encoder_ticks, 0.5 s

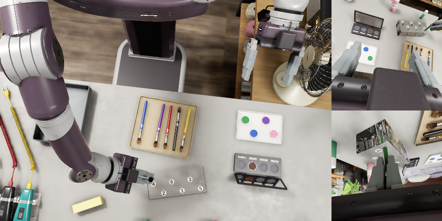R joints -17 71 18 56 71 40 -126, 545 107 93, 7 66 -75, -99 11 0, 8. L joints 81 9 38 133 -84 -53 7, 269 376 275, 79 -4 -61, 3 -99 11, 94. Torso joints 820. Camera 521 159 913, -21 -3 -98, -12 99 0
1850,2851,2258,2689,2857,2503,619,8,2972,2149,2486,3562,1092,1449,2129,94,820

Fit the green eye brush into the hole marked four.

1850,2883,2257,2662,2864,2500,611,0,2970,2149,2486,3561,1093,1449,2129,94,820
